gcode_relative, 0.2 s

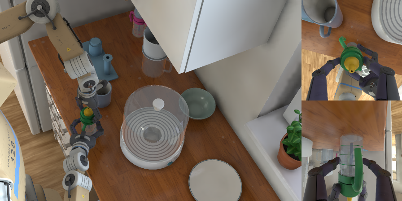R 402 117 63, 43 82 -38, -89 46 0, 52, tips 0 -36 146, 0 32 147. L 405 119 120, 0 0 -100, 42 -91 0, 52, tips 0 35 146, 0 -34 146. Base. Camera 181 -718 1537, 27 48 -83, 93 -37 9

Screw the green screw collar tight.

T1 G91 G1 X0.0 Y0.0 Z0.0 A0.0 B0.0 C0.0 S37.2
T2 G91 G1 X0.5 Y0.1 Z-0.2 A-0.2 B-0.2 C-22.7 S37.7
